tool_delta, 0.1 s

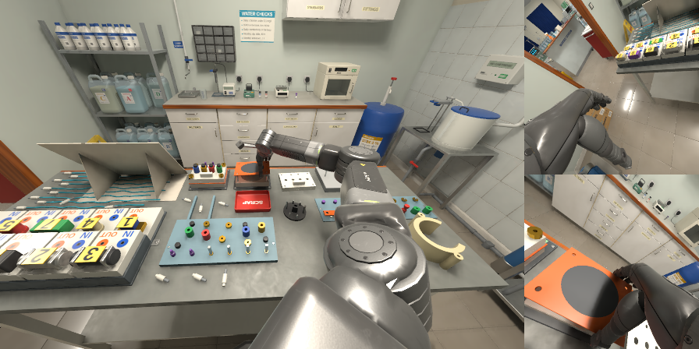R 0 497 681, -3 100 0, -2 0 100, 96, tips 15 -16 120, 21 111 122, 4 109 125, -13 109 121, -28 101 104. L -541 152 -303, 0 100 0, 75 0 -67, 96, tips 15 12 123, 21 -106 124, 4 -106 125, -13 -107 122, -28 -104 102. Base. Head -48 38. Camera 575, 1 62 78, 100 -2 0

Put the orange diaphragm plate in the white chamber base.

R500500501498502499500t495513502i500490503m501492501r501489503l500500501 B500500500
